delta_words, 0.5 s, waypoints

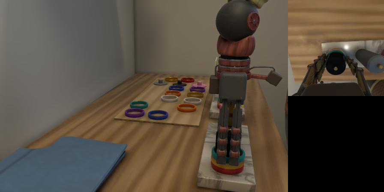R 186 298 612, 0 100 -1, 27 1 96, 71. Base. Camera 372, 0 27 96, 100 1 0

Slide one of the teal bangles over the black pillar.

R right 0 open 13 B500500500
